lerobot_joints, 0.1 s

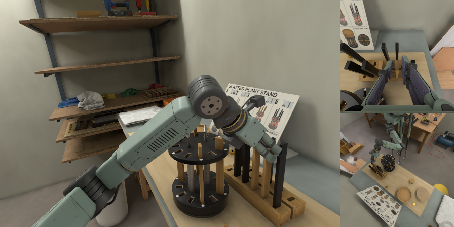R joints -77 76 55 108 116 86 -25, 784 265 1005, 71 8 -70, 10 -99 0, 21. Torso joints 610. Base. Camera 444 -100 1272, 23 92 -31, 96 -27 -9
{"j1.pos": -76.9, "j2.pos": 76.5, "j3.pos": 55.2, "j4.pos": 107.8, "j5.pos": 115.6, "j6.pos": 86.4, "j7.pos": -24.6, "grip.pos": 18, "t1.pos": 610.2, "forward.pos": 0.0, "left.pos": 0.0, "turn_left.pos": 0.0}

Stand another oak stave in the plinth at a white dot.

{"j1.pos": -76.7, "j2.pos": 76.7, "j3.pos": 55.2, "j4.pos": 107.5, "j5.pos": 115.5, "j6.pos": 86.8, "j7.pos": -25.2, "grip.pos": 0, "t1.pos": 610.1, "forward.pos": 0.1, "left.pos": 0.1, "turn_left.pos": 0.0}
